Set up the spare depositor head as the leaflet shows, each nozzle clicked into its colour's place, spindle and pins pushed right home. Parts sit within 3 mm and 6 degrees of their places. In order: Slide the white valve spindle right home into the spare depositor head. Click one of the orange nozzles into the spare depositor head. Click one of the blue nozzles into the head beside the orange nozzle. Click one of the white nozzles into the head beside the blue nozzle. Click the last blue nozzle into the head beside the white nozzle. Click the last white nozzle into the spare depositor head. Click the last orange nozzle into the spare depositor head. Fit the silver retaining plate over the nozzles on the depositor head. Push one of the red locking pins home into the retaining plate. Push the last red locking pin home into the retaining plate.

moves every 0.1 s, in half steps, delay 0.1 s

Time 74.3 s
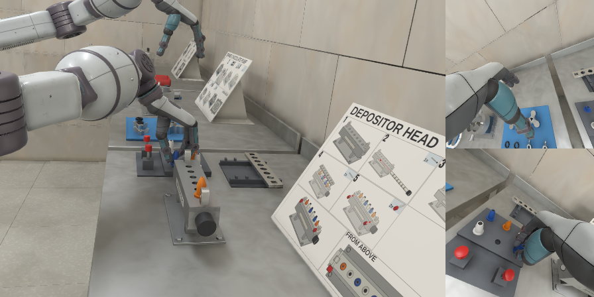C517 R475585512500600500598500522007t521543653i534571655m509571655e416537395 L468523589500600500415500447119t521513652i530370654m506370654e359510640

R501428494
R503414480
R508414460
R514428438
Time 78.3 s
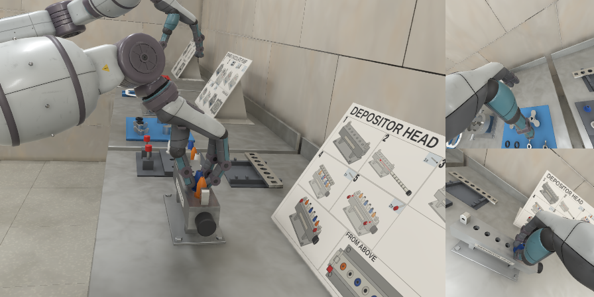C517 R494572436503600501597496522006t520544653i534569655m509571654e376547365 L468523589501600500415501447119t521513652i530370654m506370654e359510640

R503504500
R502498499
R500496500
hold
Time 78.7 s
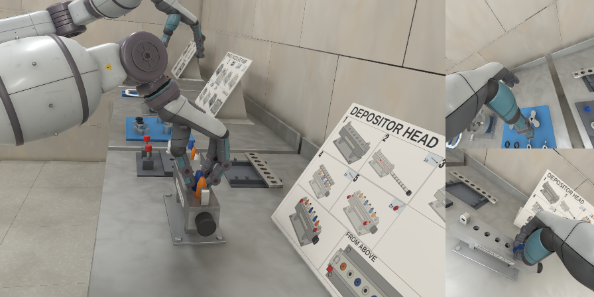C517 R494572436502600501597498522006t521544653i534569655m509571654e376547366 L468523589500600500415500447119t521513652i530370654m506370654e359510640

hold
Rt501510497i499494498m499495498
R501496502t500499500i500499500m500499500
R501494502i500501500m500501500
R500492500
R500480500t500500499i499501500m500501500
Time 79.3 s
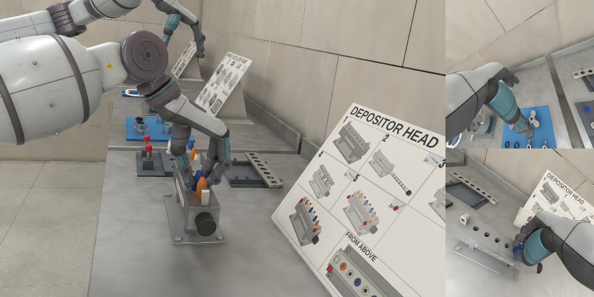C517 R494571436502600501597498522010t520541653i535571655m509573655e376547366 L468523588500600500415501447119t521513652i530370654m506370654e359510640

R498466501i500501500m500501500
R497448507t500496499i500505499m500505499
R495440521t500492500i500510499m500508499
R489458553t501493501
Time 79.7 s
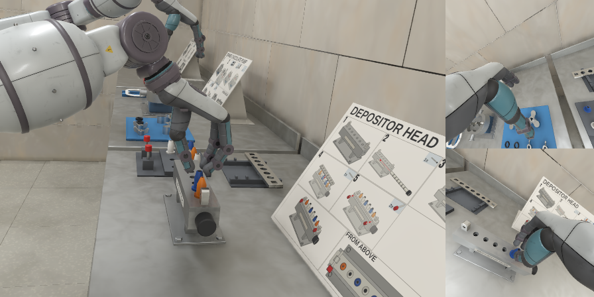C517 R493561438502600502597497522017t520538653i535575654m509577654e380546367 L468523588500600500415501447119t521513652i530370654m506370654e359510640

R481486583i499506500
R478506600t501499500
R478512602
R476514601
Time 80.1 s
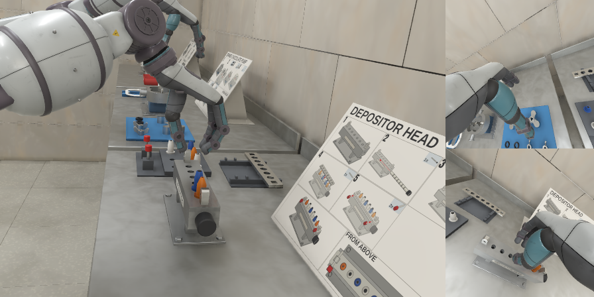C517 R489560458502600501597497522026t521534653i534581654m509581654e387544371 L468523589500600500415500447119t521513652i530370654m506370654e359510640

R476514601
R476512601501500502500
R476512601
R476512601
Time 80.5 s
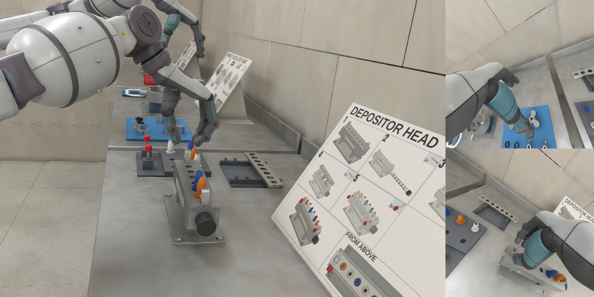C517 R484563479502600501598498522026t521534653i534581654m509581654e398540378 L468523588500600500415501447119t521513652i530370654m506370654e359510640

R476514601
R476514601500498503500e561484550 Le500498500
R478514600e563488556 Le503508500
R476514601e562486562
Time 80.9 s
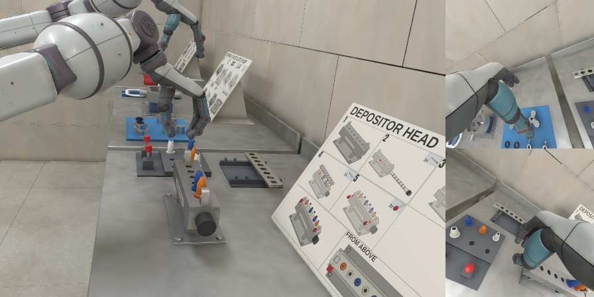C517 R478566501501600501597499522026t521534653i534581654m509581654e410536389 L468523589500600500415501447119t521513652i530370654m506370654e359510640

R476512601e558482564
R476512601e559484568
R476512601500500500500e558482574
R476512601e557484580
